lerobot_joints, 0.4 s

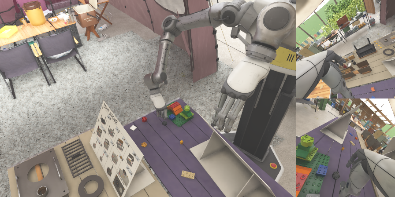R joints -1 70 -37 104 97 -33 -60, 400 -431 68, 1 3 -100, 49 87 3, 31, tips 14 18 123, 17 82 124, 7 47 80, -11 43 71. L joints 91 45 -59 110 67 -97 80, 659 45 623, 0 0 -100, -100 0 0, 104, tips 9 10 133, 25 -112 135, 7 -113 135, -11 -113 131. Torso joints 840. Base. Camera 1090 192 1057, -51 -54 -67, -68 73 -7
{"right_j1.pos": -1.1, "right_j2.pos": 70.5, "right_j3.pos": -37.0, "right_j4.pos": 103.7, "right_j5.pos": 96.6, "right_j6.pos": -32.9, "right_j7.pos": -60.1, "right_grip.pos": 30, "right_thumb_x.pos": 14.2, "right_thumb_y.pos": 17.5, "right_thumb_z.pos": 123.3, "right_index_x.pos": 16.6, "right_index_y.pos": 81.8, "right_index_z.pos": 123.9, "right_middle_x.pos": 6.6, "right_middle_y.pos": 47.0, "right_middle_z.pos": 80.1, "right_ring_x.pos": -10.6, "right_ring_y.pos": 43.5, "right_ring_z.pos": 71.2, "left_j1.pos": 91.2, "left_j2.pos": 44.5, "left_j3.pos": -59.3, "left_j4.pos": 109.8, "left_j5.pos": 66.6, "left_j6.pos": -97.2, "left_j7.pos": 80.1, "left_grip.pos": 100, "left_thumb_x.pos": 8.8, "left_thumb_y.pos": 9.9, "left_thumb_z.pos": 133.1, "left_index_x.pos": 24.9, "left_index_y.pos": -112.4, "left_index_z.pos": 134.9, "left_middle_x.pos": 6.5, "left_middle_y.pos": -112.6, "left_middle_z.pos": 135.3, "left_ring_x.pos": -11.3, "left_ring_y.pos": -113.2, "left_ring_z.pos": 131.3, "t1.pos": 840.1, "forward.pos": 0.0, "left.pos": 0.0, "turn_left.pos": 0.0}

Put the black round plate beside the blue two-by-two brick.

{"right_j1.pos": -1.2, "right_j2.pos": 70.7, "right_j3.pos": -37.3, "right_j4.pos": 104.2, "right_j5.pos": 95.7, "right_j6.pos": -32.4, "right_j7.pos": -59.3, "right_grip.pos": 27, "right_thumb_x.pos": 13.4, "right_thumb_y.pos": 18.5, "right_thumb_z.pos": 124.4, "right_index_x.pos": 16.5, "right_index_y.pos": 78.0, "right_index_z.pos": 122.4, "right_middle_x.pos": 6.6, "right_middle_y.pos": 47.0, "right_middle_z.pos": 80.2, "right_ring_x.pos": -10.6, "right_ring_y.pos": 43.5, "right_ring_z.pos": 70.9, "left_j1.pos": 91.2, "left_j2.pos": 44.5, "left_j3.pos": -59.3, "left_j4.pos": 109.7, "left_j5.pos": 66.6, "left_j6.pos": -97.1, "left_j7.pos": 80.1, "left_grip.pos": 100, "left_thumb_x.pos": 8.8, "left_thumb_y.pos": 9.9, "left_thumb_z.pos": 133.1, "left_index_x.pos": 24.9, "left_index_y.pos": -112.4, "left_index_z.pos": 134.9, "left_middle_x.pos": 6.5, "left_middle_y.pos": -112.6, "left_middle_z.pos": 135.3, "left_ring_x.pos": -11.3, "left_ring_y.pos": -113.2, "left_ring_z.pos": 131.3, "t1.pos": 840.1, "forward.pos": 0.0, "left.pos": 0.1, "turn_left.pos": 0.0}
